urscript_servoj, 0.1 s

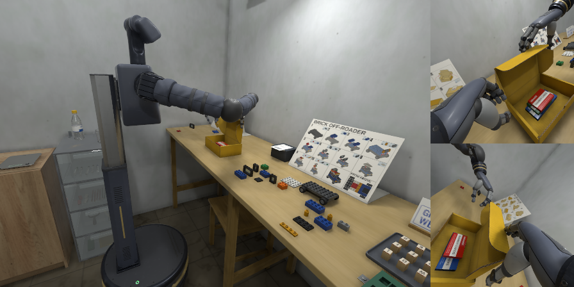R joints 73 37 -73 81 107 -48 -40, 615 -65 212, 11 28 -95, 32 90 30, 96, tips 15 -12 123, 18 110 122, 4 106 125, -12 107 122, -28 104 102. L joints 43 59 -51 109 69 -42 27, 546 175 171, 5 -42 -91, -92 33 -20, 26, tips 15 -26 124, 21 -68 125, 4 -68 125, -12 -68 122, -27 -69 110. Torso joints 806. Base. Camera -89 -1088 477, 44 84 -32, 89 -45 3
servoj([1.2705, 0.6418, -1.2785, 1.4149, 1.8644, -0.8360, -0.7047]) # right
rq_move(0) # right
set_thumb([0.015, -0.012, 0.123]) # right
set_index([0.018, 0.110, 0.122]) # right
set_middle([0.004, 0.106, 0.125]) # right
set_ring([-0.012, 0.107, 0.122]) # right
set_little([-0.028, 0.104, 0.102]) # right
servoj([0.7557, 1.0214, -0.8835, 1.9087, 1.1959, -0.7335, 0.4773]) # left
rq_move(185) # left
set_thumb([0.015, -0.026, 0.124]) # left
set_index([0.021, -0.068, 0.125]) # left
set_middle([0.004, -0.068, 0.125]) # left
set_ring([-0.012, -0.068, 0.122]) # left
set_little([-0.027, -0.069, 0.110]) # left
set_torso([0.806])
set_base([0.000, 0.000, 0.0000])

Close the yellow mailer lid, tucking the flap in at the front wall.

servoj([1.2773, 0.6217, -1.3039, 1.3987, 1.8443, -0.8547, -0.6910]) # right
set_thumb([0.015, -0.012, 0.124]) # right
set_index([0.022, 0.106, 0.124]) # right
set_middle([0.004, 0.107, 0.126]) # right
set_little([-0.029, 0.104, 0.102]) # right
servoj([0.7586, 1.0200, -0.8836, 1.9025, 1.2043, -0.7348, 0.4694]) # left
set_index([0.021, -0.067, 0.125]) # left
set_middle([0.005, -0.067, 0.125]) # left
set_little([-0.027, -0.070, 0.110]) # left
set_torso([0.805])
set_base([0.000, 0.000, 0.0002])
